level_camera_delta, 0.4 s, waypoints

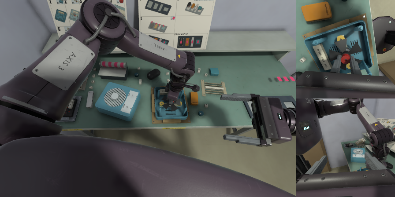R 222 340 140, -96 21 19, 19 -5 98, 110. L 128 614 349, 0 100 0, -36 0 -93, 24. Base. Camera 702, 0 86 50, 100 0 0

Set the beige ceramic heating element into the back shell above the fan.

R500500500500500500500 L502493499500501499513 B500500500
